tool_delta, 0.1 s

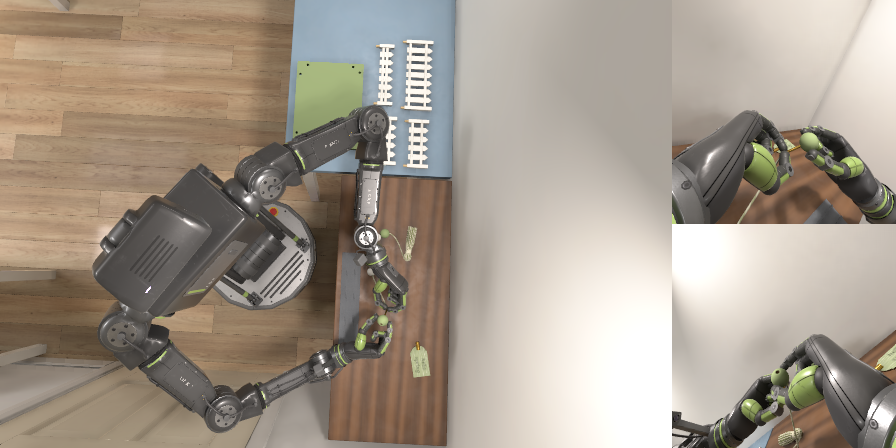R 127 1092 -148, 40 -20 89, 86 -26 -44, 14, tips 15 26 124, 15 66 126, 7 44 64, -10 42 58, -22 41 52. L 146 1122 -121, -15 45 -88, -93 25 28, 0, tips 18 -38 107, 19 -52 108, 7 -45 63, -10 -43 56, -22 -42 51. Base. Camera 1263, 0 99 11, 100 0 0

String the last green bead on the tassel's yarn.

R499500500500500500486t501509498i501491498m500500500r500500500l501499500 L505499502t501495497i501504497m500500500r500500500l501500501 B500500500
